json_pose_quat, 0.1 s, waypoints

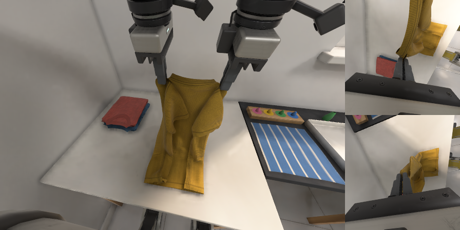R 389 -70 298, 20 2 -98, -98 2 -20, 4. L 393 87 297, 20 -2 -98, -98 2 -20, 3. Base. Camera 120 14 438, 70 12 -70, 17 -99 0
{"right": {"position": [0.389, -0.070, 0.298], "rotation": [0.078, -0.698, 0.709, -0.063], "gripper": 0.004}, "left": {"position": [0.393, 0.087, 0.297], "rotation": [0.064, -0.696, 0.711, -0.079], "gripper": 0.003}, "base": [0.000, 0.000, 0.000]}

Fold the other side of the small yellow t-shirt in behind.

{"right": {"position": [0.403, -0.070, 0.287], "rotation": [0.080, -0.698, 0.709, -0.065], "gripper": 0.006}, "left": {"position": [0.405, 0.087, 0.286], "rotation": [0.066, -0.699, 0.708, -0.079], "gripper": 0.000}, "base": [-0.001, 0.000, 0.000]}
